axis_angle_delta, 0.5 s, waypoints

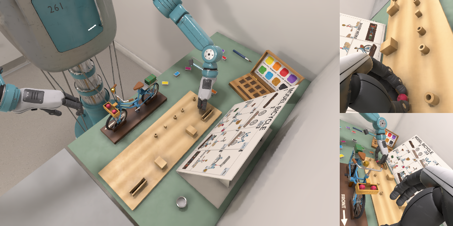R 371 -220 233, -2 23 -97, 67 73 15, 45, tips 15 17 125, 24 77 125, 6 77 125. L 582 230 17, 11 6 -99, -50 86 0, 9, tips 15 -35 124, 24 -60 125, 6 -59 125. Base. Camera 797 -277 735, -34 43 -84, 74 67 5

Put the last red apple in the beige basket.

right position: 0.0 0.0 0.0; thumb: 0.0 0.0 0.0; index: 0.0 0.0 0.0; middle: 0.0 0.0 0.0
left position: -0.4 -0.8 2.2; rotation: 0.01 0.00 1.00 1.0; gripper: 0.0; thumb: 0.0 -0.4 -0.1; index: 0.0 0.3 -0.1; middle: 0.0 0.2 0.0
base: 0.0 0.0 0.0
